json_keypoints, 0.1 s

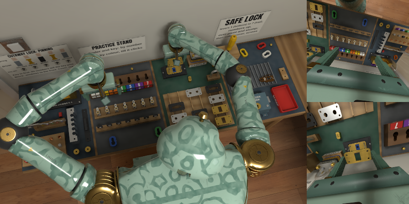R 606 -132 107, 0 -2 -100, -1 100 -2, 75. L 418 202 301, 0 -1 -100, 0 100 -1, 110. Base. Camera -12 98 1258, 35 -7 -93, -21 -98 0
{"right": {"points": [605.9, -130.3, 227.1, 606.7, -179.9, 107.9, 606.0, -84.6, 106.3]}, "left": {"points": [417.2, 203.2, 421.3, 417.9, 267.0, 300.6, 417.7, 137.0, 301.9]}, "base": [0.0, 0.0, 0.000]}

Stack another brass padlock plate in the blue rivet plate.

{"right": {"points": [606.1, -130.8, 222.8, 606.9, -176.0, 103.6, 606.2, -89.6, 102.1]}, "left": {"points": [417.1, 203.2, 421.3, 417.8, 267.0, 300.6, 417.6, 137.0, 301.9]}}
